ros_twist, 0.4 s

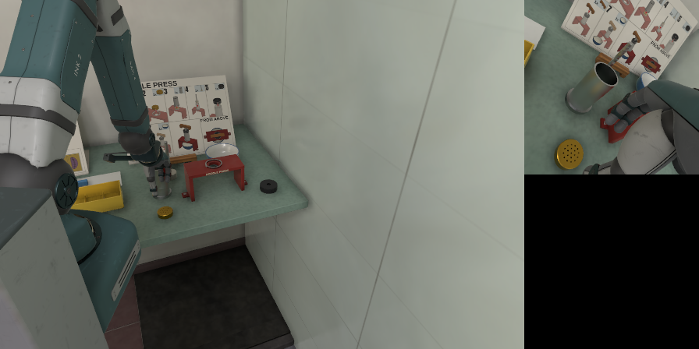R 512 -2 941, 0 0 -100, 100 -4 0, 56, tips 15 11 124, 21 82 125, 4 82 125. Base. Camera -315 -331 1525, 84 3 -54, 5 -100 2

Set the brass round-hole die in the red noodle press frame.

twist: {linear: {x: 0.010, y: 0.003, z: -0.046}, angular: {x: 0.00, y: 0.00, z: 0.00}}
gripper: {position: 0.056}
thumb: {thumb_x: 0.000, thumb_y: 0.000, thumb_z: 0.000}
index: {index_x: 0.000, index_y: 0.000, index_z: 0.000}
middle: {middle_x: 0.000, middle_y: 0.000, middle_z: 0.000}
cmd_vel: {linear: {x: 0.000, y: 0.000}, angular: {z: 0.000}}
